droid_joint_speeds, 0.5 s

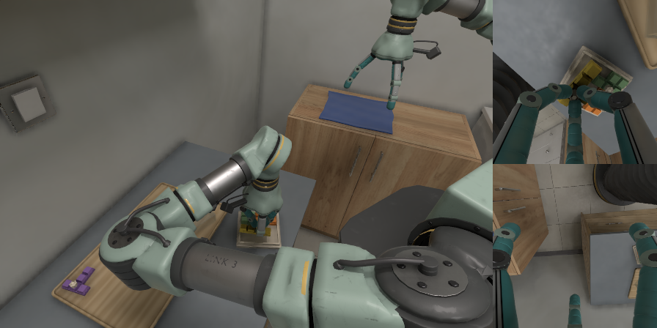R joints 119 48 -94 103 -113 129 101, 448 -259 1140, 0 0 -100, 0 100 0, 142, tips 0 -82 147, 71 41 147, -71 41 147. L joints 69 40 -72 129 -148 129 66, 383 159 899, 2 0 -100, 89 46 1, 9, tips 0 11 146, 11 -6 146, -12 -7 146. Torso joints 355. Base. Camera 45 428 1453, 64 -42 -64, -53 -85 3

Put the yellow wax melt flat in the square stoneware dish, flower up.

[-0.01, 0.00, 0.00, 0.00, 0.00, 0.00, 0.00, 0.00, 0.000, 0.000, 0.000, 0.000, 0.000, 0.000, 0.000, 0.000, 0.000, 0.02, -0.03, -0.13, -0.02, 0.02, -0.14, 0.22, 1.00, 0.000, 0.000, 0.000, 0.000, 0.000, 0.000, 0.000, 0.000, 0.000, 0.002, 0.000, 0.000, 0.000]
